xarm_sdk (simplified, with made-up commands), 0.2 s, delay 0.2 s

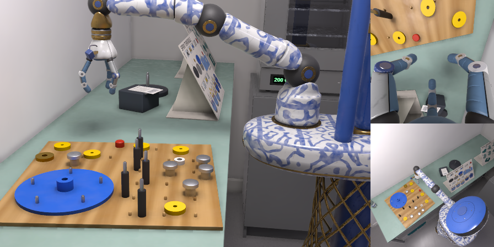R 671 127 184, 0 2 -100, 82 -57 -1, 72, tips 0 -44 147, 38 22 147, -38 22 146. Base. Camera 250 1457 530, 11 -94 -32, -99 -13 2
arm.set_servo_cartesian([671.1, 127.1, 184.1, -179.2, -1.2, 55.0])
arm.set_gripper_position(430)
arm.move_thumb(0.0, -43.8, 146.6)
arm.move_index(38.1, 22.0, 147.0)
arm.move_middle(-38.2, 22.0, 146.4)
base.move(0.0, 0.0, 0.0)

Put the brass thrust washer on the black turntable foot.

arm.set_servo_cartesian([671.6, 127.5, 183.8, -179.2, -1.2, 55.0])
arm.set_gripper_position(434)
arm.move_thumb(0.0, -44.0, 146.6)
arm.move_index(38.4, 22.3, 147.0)
arm.move_middle(-38.5, 22.2, 146.4)
base.move(-0.4, 78.4, 0.0)
